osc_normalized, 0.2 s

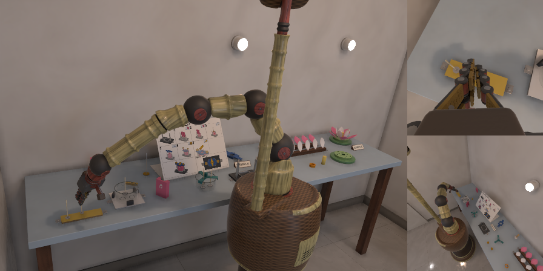R 573 614 92, 58 3 -81, 6 -100 0, 1. Base. Camera -644 1179 938, 64 -67 -38, -70 -71 7

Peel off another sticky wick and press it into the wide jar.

[-0.004, -0.159, 0.153, 0.004, 0.013, -0.060, 1.00, 0.000, 0.000, 0.000]
